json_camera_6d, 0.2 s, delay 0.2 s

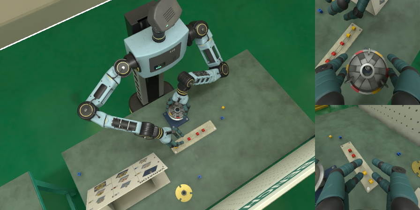R 118 186 1360, 78 29 56, -6 92 -39, 20, tips 19 -18 131, 19 18 131, -19 18 131, -19 -18 131. L 109 34 1426, -17 75 64, -91 -36 18, 87, tips 18 52 131, 19 -52 131, -19 -55 131, -19 55 131. Base. Camera 1463, -2 -39 -92
{"right": {"position": [0.118, 0.186, 1.360], "rotation": [0.629, -0.268, -0.730, -0.064, 0.918, -0.392], "gripper": 0.020, "thumb": [0.019, -0.018, 0.131], "index": [0.019, 0.018, 0.131], "middle": [-0.019, 0.018, 0.131], "ring": [-0.019, -0.018, 0.131]}, "left": {"position": [0.109, 0.034, 1.426], "rotation": [-0.367, 0.559, -0.744, -0.915, -0.361, 0.181], "gripper": 0.087, "thumb": [0.018, 0.052, 0.131], "index": [0.019, -0.052, 0.131], "middle": [-0.019, -0.055, 0.131], "ring": [-0.019, 0.055, 0.131]}, "base": [0.000, 0.000, 0.000]}

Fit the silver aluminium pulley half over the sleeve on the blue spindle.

{"right": {"position": [0.118, 0.186, 1.360], "rotation": [0.629, -0.268, -0.729, -0.064, 0.918, -0.392], "gripper": 0.020, "thumb": [0.019, -0.018, 0.131], "index": [0.019, 0.018, 0.131], "middle": [-0.019, 0.019, 0.131], "ring": [-0.019, -0.018, 0.131]}, "left": {"position": [0.107, 0.039, 1.439], "rotation": [-0.367, 0.560, -0.743, -0.915, -0.361, 0.180], "gripper": 0.094, "thumb": [0.018, 0.056, 0.131], "index": [0.019, -0.055, 0.131], "middle": [-0.019, -0.027, 0.131], "ring": [-0.019, 0.026, 0.132]}, "base": [0.000, 0.000, 0.000]}
